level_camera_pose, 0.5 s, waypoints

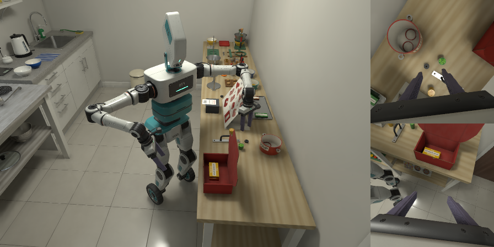R -126 979 942, 42 91 6, 14 0 -99, 100. L 408 1015 1292, 5 100 -8, -77 -1 -64, 64. Base. Camera 1166, 0 61 80, 100 0 0
R469745486542591506514500401100 L602754573505600492423499436064 B500500500

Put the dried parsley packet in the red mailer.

R469744485 L633753590509599496458500409064
